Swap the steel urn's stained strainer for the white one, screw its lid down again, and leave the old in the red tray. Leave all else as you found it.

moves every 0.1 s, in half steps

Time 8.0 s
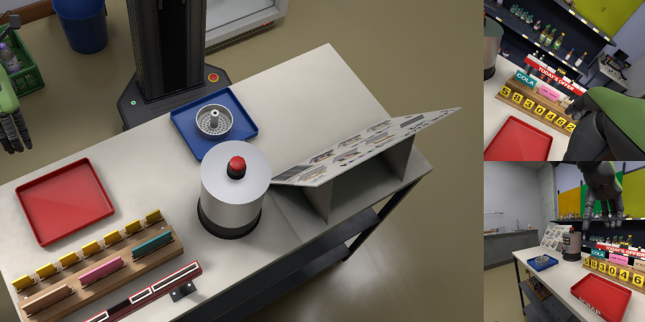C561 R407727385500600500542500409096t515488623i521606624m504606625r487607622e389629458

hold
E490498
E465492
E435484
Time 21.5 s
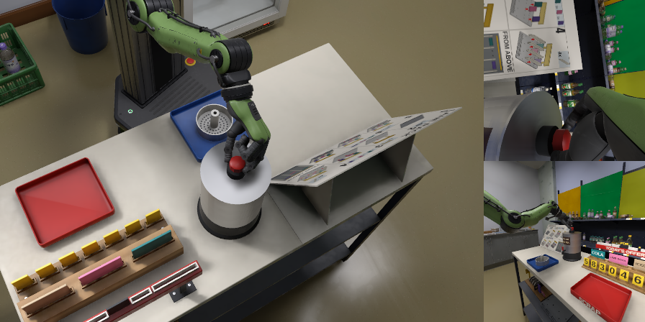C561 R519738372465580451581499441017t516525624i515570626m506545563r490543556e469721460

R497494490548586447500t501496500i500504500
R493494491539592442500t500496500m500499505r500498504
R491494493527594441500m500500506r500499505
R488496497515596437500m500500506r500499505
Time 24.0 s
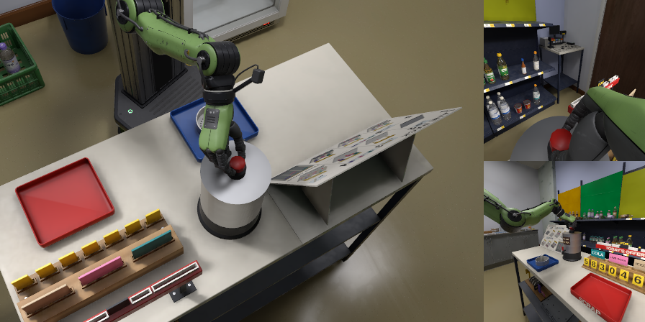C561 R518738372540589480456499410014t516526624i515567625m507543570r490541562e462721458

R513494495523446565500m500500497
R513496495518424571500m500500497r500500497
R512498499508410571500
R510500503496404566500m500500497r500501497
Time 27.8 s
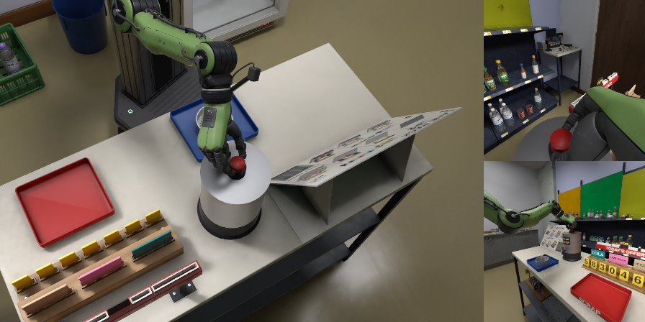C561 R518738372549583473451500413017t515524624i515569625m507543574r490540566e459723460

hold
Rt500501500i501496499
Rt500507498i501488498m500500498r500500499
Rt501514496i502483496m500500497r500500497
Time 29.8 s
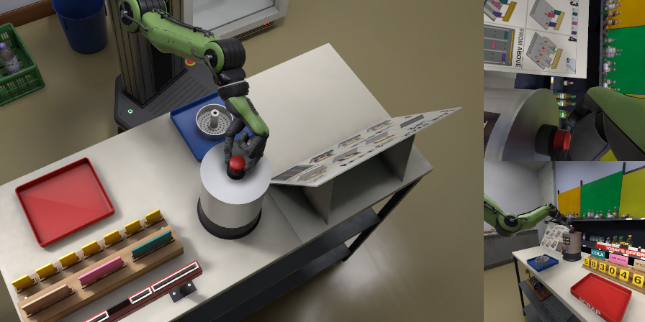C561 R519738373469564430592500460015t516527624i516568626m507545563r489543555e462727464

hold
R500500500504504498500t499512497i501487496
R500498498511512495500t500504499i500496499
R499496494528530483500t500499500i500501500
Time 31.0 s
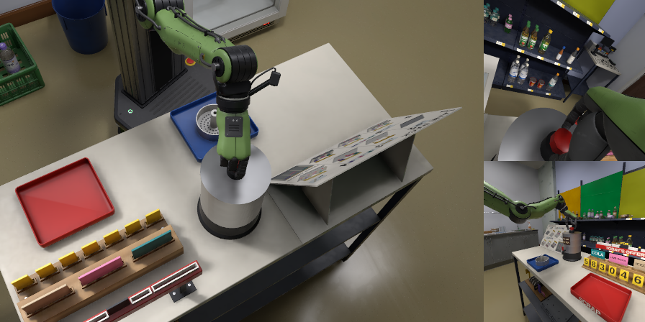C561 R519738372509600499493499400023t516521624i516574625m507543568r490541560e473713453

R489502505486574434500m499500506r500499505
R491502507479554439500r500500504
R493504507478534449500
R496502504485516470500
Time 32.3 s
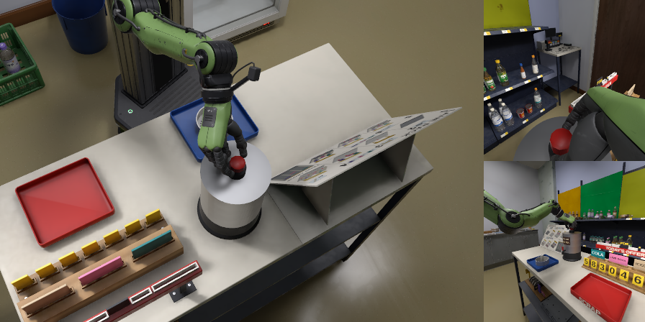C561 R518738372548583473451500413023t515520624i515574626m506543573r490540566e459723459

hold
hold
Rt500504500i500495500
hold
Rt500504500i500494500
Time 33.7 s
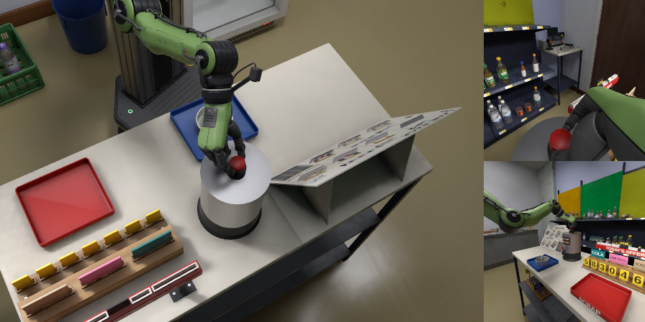C561 R518738372544587476454499411014t516526624i515567626m507543569r490540561e460722459

R511496495524458557500m500500497r500500497
R513496495522434569500m500500497r500501497
R512498497514416572500
R512500501502406569500t500516495m500500497r500501498
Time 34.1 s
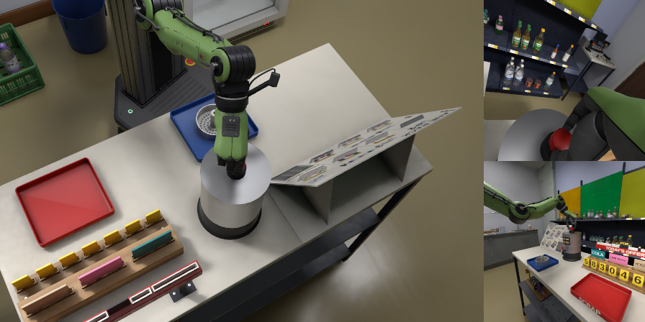C561 R518737372501600499503499400014t516526624i515567626m507543565r490541558e473712453

R509500507490404565500
R509502511479404562500
R507504513467406559500t500515496m500501499r500501499
R504506515453408557500
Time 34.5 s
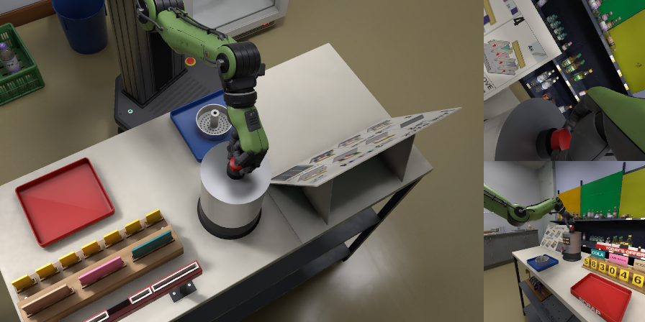C561 R519737372467589469567499426014t516527624i515568626m507544563r490542557e473715456

R500506514448420550500
R498506514449436538500
R499506510461458524500
R499502506481480510500
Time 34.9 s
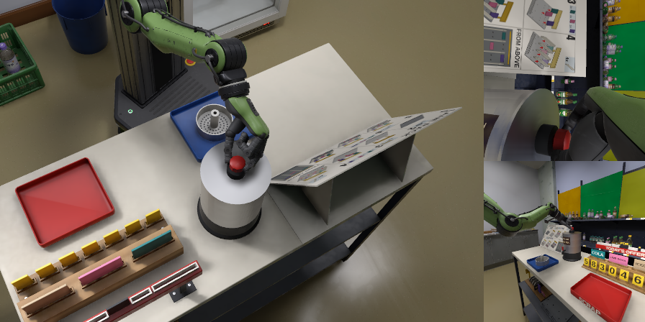C561 R519738373469565431591500459014t516527624i515568626m507544563r490542556e463726463

hold
hold
R500498502502502498500t499511497i502485496m500501500
R498498500509510495500t500504499i501495499m500501500
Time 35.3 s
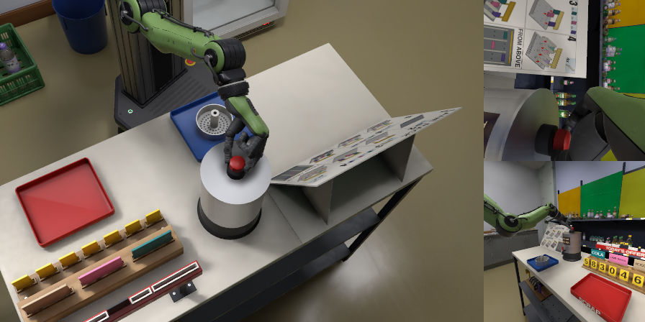C561 R519738373469566431591500458015t516527624i515568626m507545563r490542556e462726463

R498496496528530483500t500499500i500501500m500499500
R501494492546554471500t500498500i500502500m500499500
R499492490551572458500t501496500i500502500
R495492487548584449500t500495500i500503500
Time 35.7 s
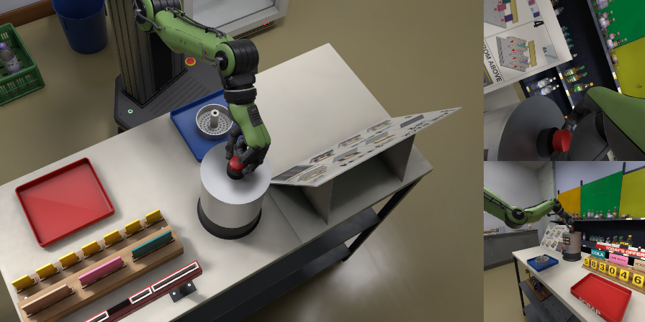C561 R519738373468590470566499425019t516524624i515572626m507544563r490542556e471718457

R491494489539592444500i500504499m500499505r500499504
R491496493527596441500m500500506r500498506
R490498497513596437500i501501500m500500506r500498506
R490498499503594436500t500499500i501499500m500500506r500499505
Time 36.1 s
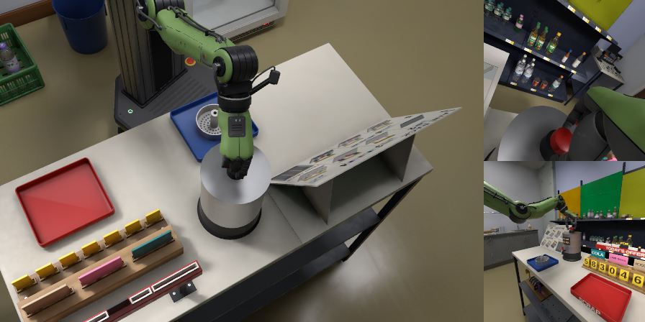C561 R519738372503600499501499400023t515521624i515575625m507543570r490540563e474712453

R490500503494586435500i500499500m499500505r500500504
R489502505484574434500
R491504507479554439500
R493504507480534449500m500500501
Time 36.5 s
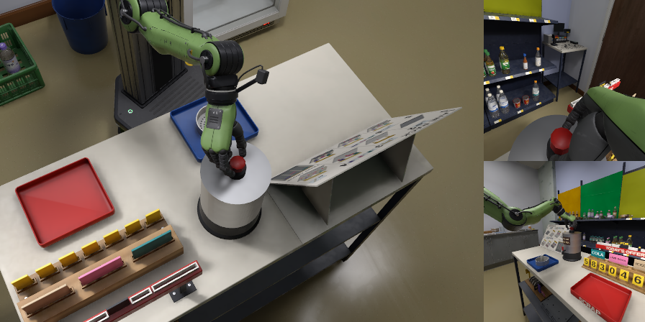C561 R518738373542588478455499411023t515520624i515574625m506543574r490540566e464720457

R496502504485516470500
hold
hold
hold
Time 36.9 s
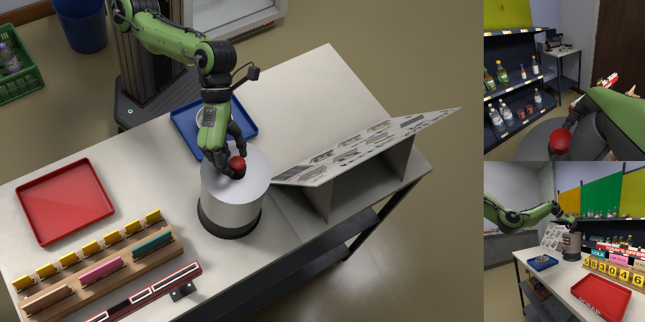C561 R518738372548583472451500413023t515520624i515574625m506543574r490540566e459723460

hold
hold
Rt500504500i500496500
hold
Ri500496500
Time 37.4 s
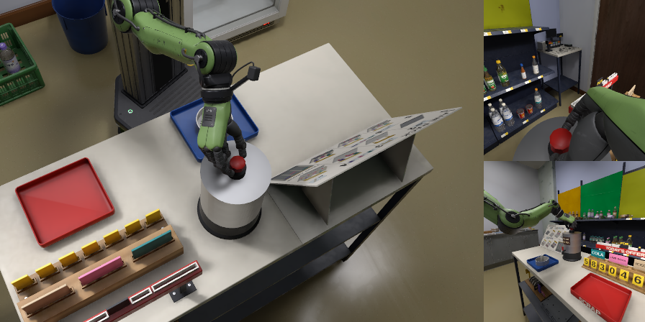C561 R518738372548583472451500413019t516523624i515572625m506543574r490540566e459723460

Rt500503500i500496500
Ri500496500
Rt500503500i499500500
Rt499500500i500498500
Rt500506499i501492498m500500499r500500499
Rt501512497i502485496m500500497r500500497
Rt501516496i502482495m500500497
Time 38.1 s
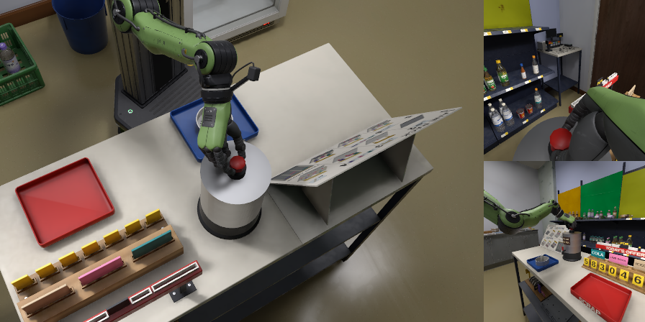C561 R518738372548583472451500413014t516527624i515568625m506543572r490540564e459723460

R502498500507494513500m500500497r500500497
R506496497518480534500m500500497r500500497
R511496495522460555500m500500497
R513496495520434569500m500500497r500500497
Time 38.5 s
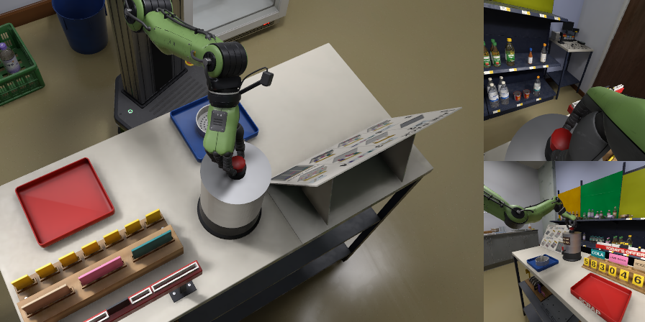C561 R518738372526596491470499404014t516527624i515568625m506543568r490540560e467718456

R510496497514416572500m500500497
R510498501502406569500m500500497r500501497
R509500505490404565500
R507502511479404562500m500501498r500501498
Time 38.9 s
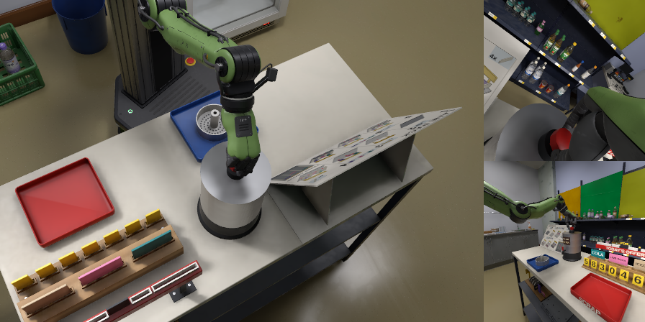C561 R519737372480598491538499407014t516527624i515568625m506543565r490541557e475712453

R505504513467404561500
R502506514453408557500
R500506514448420548500t499514496m500501499r500502499
R498506514449436538500
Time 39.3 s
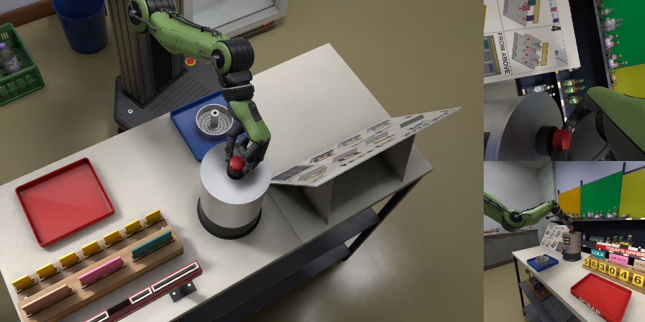C561 R519738373465575444585500447014t516527624i515569625m506545563r490543556e468722460

R499504510461456524500
R499502506481480510500
R500500504494494503500
R500498502
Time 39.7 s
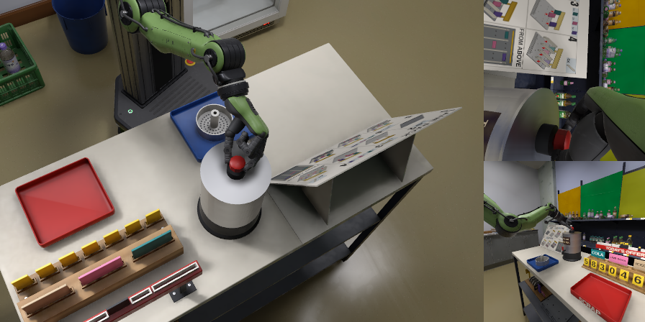C561 R519738373469564430592500460015t516527624i515568625m506545563r490544555e462727464

R500498502500500500500
R500498502502502498500t500507498i502491498
R500498502504506496500t499500500i500499500
R500496498517520490500t500499500i500502500
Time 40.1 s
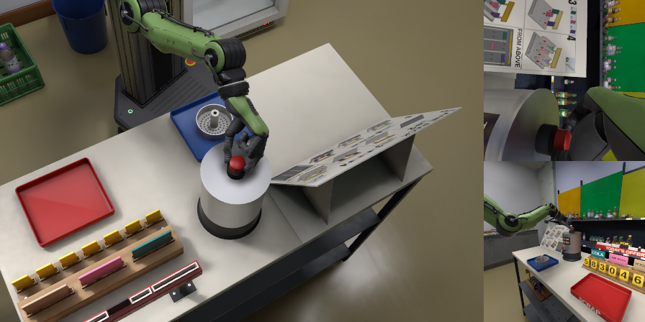C561 R519738373468567433590500457016t515526624i515570625m506545563r490544555e462726463

R501494494537542478500t500497500i500502500
R499492490549562463500t500496500i500503500
R497492488552580452500
R495494487545588445500
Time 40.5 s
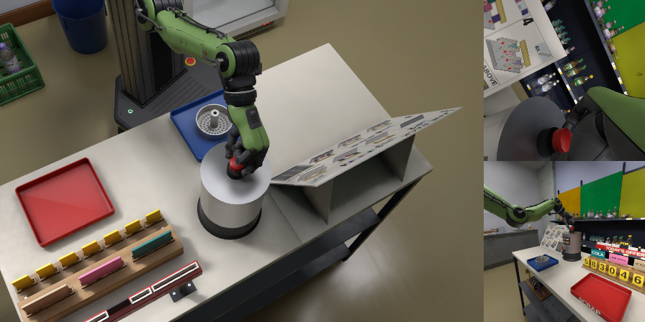C561 R519737372470593477559499419022t515523624i514573625m506545563r490544555e472717456

R493494491533594441500
R489496495521596440500t500498500m500499504r500498504
R488498499509596437500m500500506r500497506
R490500501498590435500m500500506r500497507
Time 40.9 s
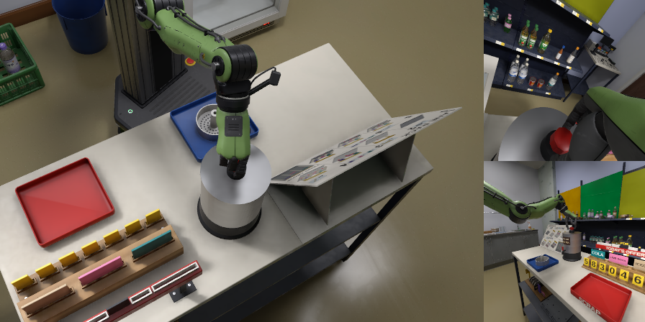C561 R519737372509600499492499400023t515521624i514574625m506545568r490541560e473712453

R489502505488580434500t500499500m500500506r500499506
R489504505481564437500m500499504r500500504
R491504507478544443500m500499504
R495502505481526459500m500500502r500500501
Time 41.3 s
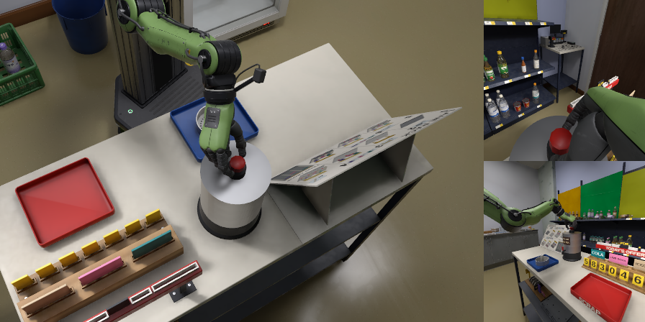C561 R518738373545586475453500412023t515521624i515574625m506543573r490540565e462721458

R500500504490510479500
R502500500
hold
hold
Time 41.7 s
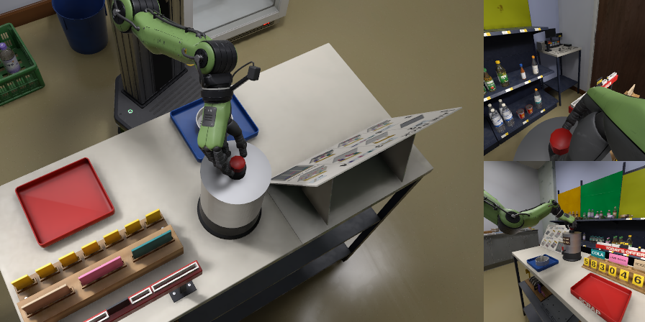C561 R518737372549583472451500413023t515521624i515574625m506544574r490540566e459723460

hold
Rt500503500i500495500
Rt500504500i500494500
Ri500494500
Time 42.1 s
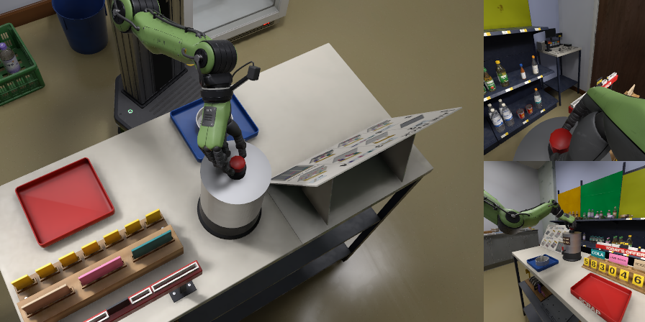C561 R518737373549583472451500413018t515524624i515570626m506544574r490540566e459723460

Rt500503501i500497500
Rt500503501i500499500
Rt500504500
Rt500505498i501491498
Rt501511497i502484496m500500497r500500497
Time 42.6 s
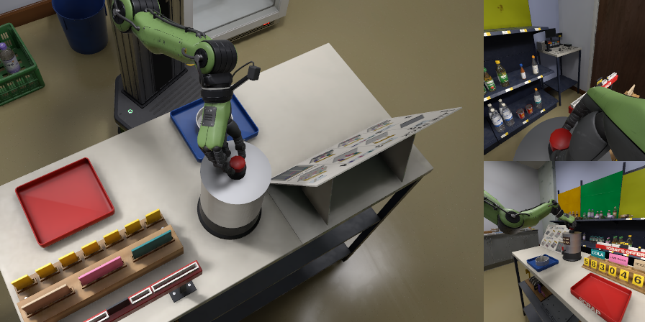C561 R518737373549583472451500413015t515527624i515569626m506544574r490540565e459723460

R502500500502498504500t501515495i503480494
R504498498511486523500m500500497r500500497
R509496495521470547500t501516496m500500497r500500497
R513496495523446565500m500500497
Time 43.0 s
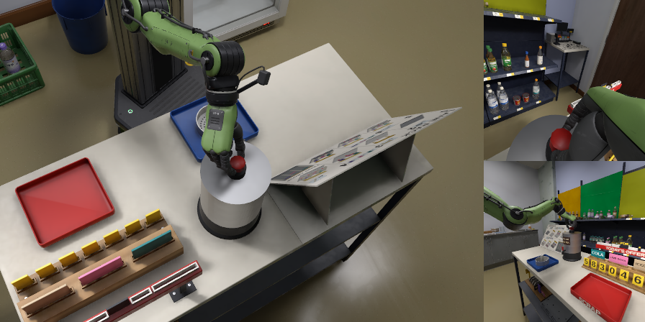C561 R518737372531594487465499406014t516527624i515568625m507544569r490540561e465719457

R512496497518424571500m500500497r500500497
R512498499508410569500
R510500503496404566500m500500497r500501497
R509500509485404563500
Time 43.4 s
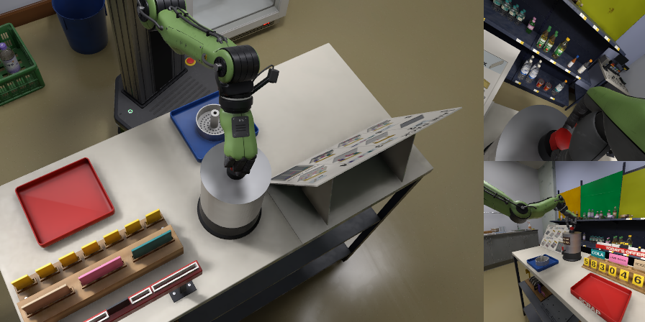C561 R519737372485599495529499404014t516527624i515568625m507544566r490541558e474711453

R507502511473404561500i503481495m500500497r500501498
R505504513459406558500
R502506516449412554500
R498506514448428544500t500515496m500501499r500502499
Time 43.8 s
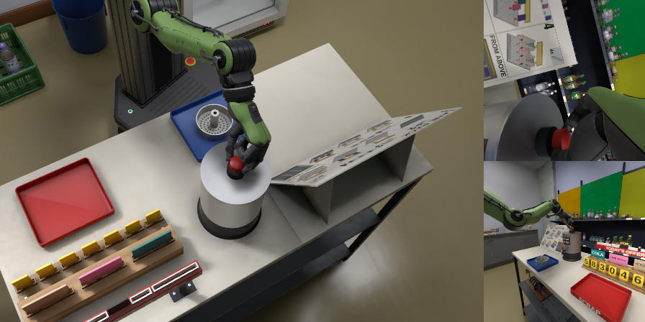C561 R519737373465578449582499443014t516527624i515568626m507544563r490542556e469720459

R499506512454446531500
R499504508472470517500
R500500504489488507500
R500500502
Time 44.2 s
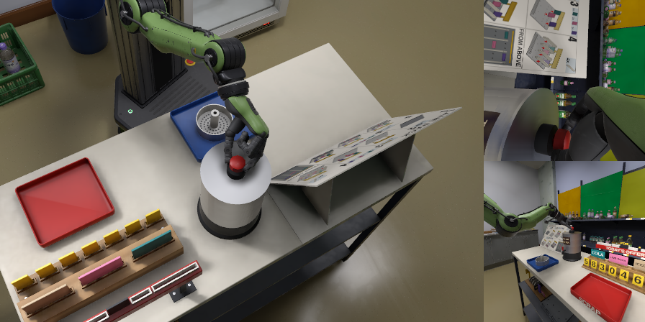C561 R519738373469564430592501460014t516527624i515568626m507545563r490544556e462726463

hold
Rt499511497i502485496
R498498502502504498500t500504499i501495499
R500498500509510493500t500499500i500501500
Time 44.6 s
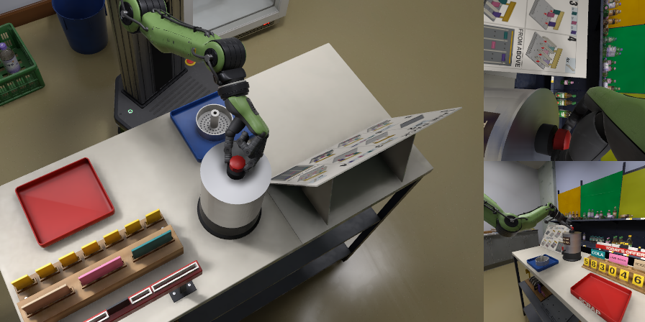C561 R519738373468566431591500458015t516527624i515569626m507545563r490544556e462726463

R500496496528530483500t500498500i500502500
R499492492546554471500t500497500i500503500
R499492488551572458500t500495500i500503500
R498494486548584449500t500495500i500503499m500499505r500498504
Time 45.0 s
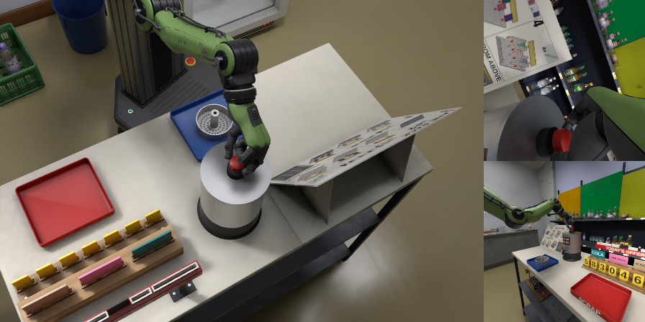C561 R519738373468590471566499425022t516523624i515573626m507545563r490543556e471718457

R493494489539592442500i501501499m500499506r500497506
R491494493527596441500m500500506r500497507
R488496497513596437500m500500506r500499506
R490498501503594436500m500500505r500500504
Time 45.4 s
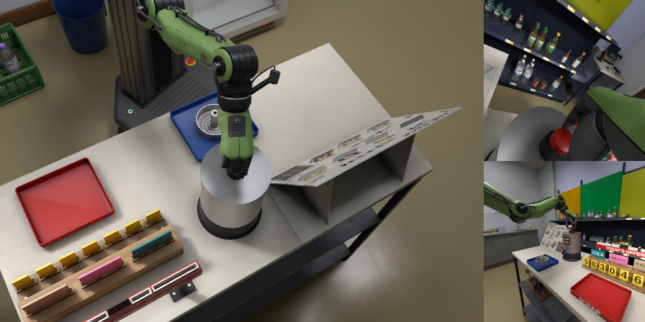C561 R518737372503600499501499400024t516520624i516574625m507544572r490540564e474711453

R490502503494586435500t499500500
R489504505486574434500r500500501
R491504507479554439500m500500501
R493502507478534449500
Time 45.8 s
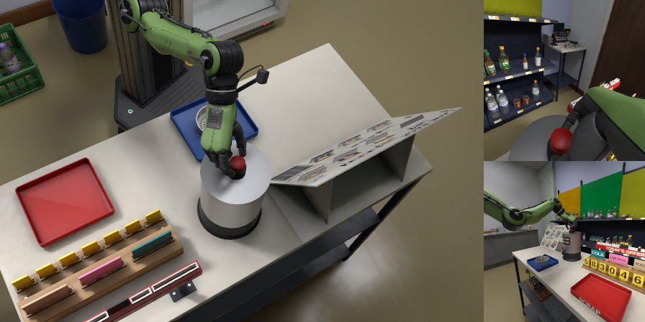C561 R518737373542588478455499411024t515520624i516574625m507544574r490540566e464720457

R496502504485516470500
R500502502495506489500
hold
hold
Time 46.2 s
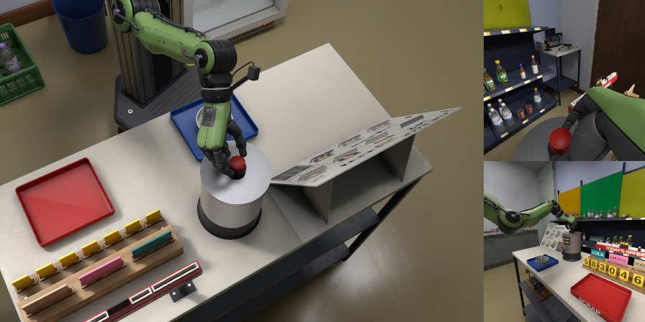C561 R518737373549583472450500413024t515520624i516574625m507544574r490540566e459723460

hold
R500498500
Rt500504500i499494500
Ri499491500
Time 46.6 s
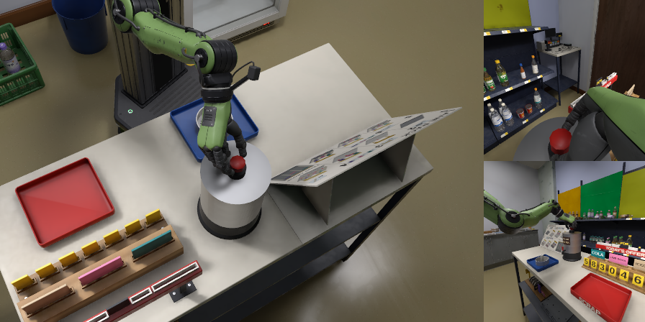C561 R518737373548583472451500413020t515522624i515571625m507544574r490540566e459723459

Rt500504500i500497500
Rt500504500i500502500
hold
Rt500499500i500499500
Rt501505499i501492499m500500499r500500499
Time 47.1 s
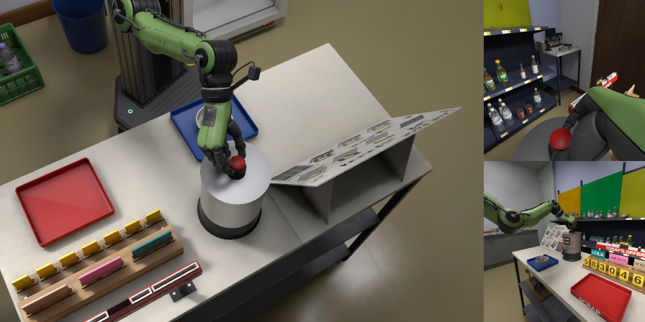C561 R518737373548583472451500413017t515526624i515571625m507544574r490540566e459723459

Rt501512497i502486497m500500497r500500497
Rt501516496i502483496
Rm500500497r500500497
R504498500505494513500t501516496i502484496m500500497r500500497
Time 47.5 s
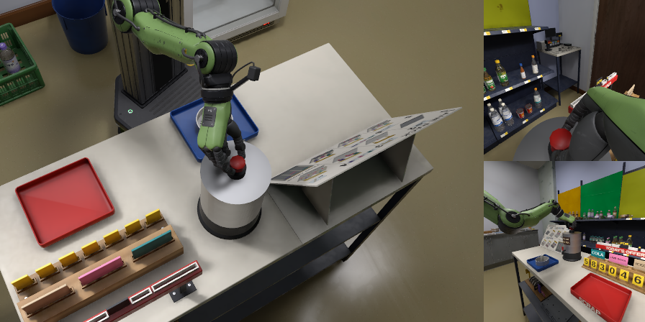C561 R518737372548583473451500413014t515527624i515568625m507544571r490540562e459723459

R506498497516480536500m500500497
R509496493522458557500m500500497r500500497
R513496493522434569500m500500497
R512498497514416572500m500500497r500501497
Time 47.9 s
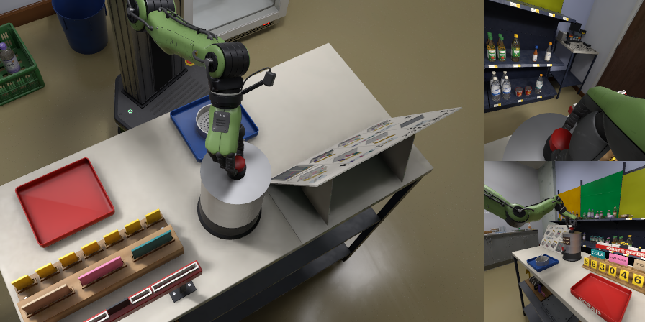C561 R518737372520598494478499403014t515527624i515568625m507544567r490540559e470715454

R512500501502406569500
R509500505490404565500m500500497
R507502509479404562500m500501498r500501499
R505504511467406559500
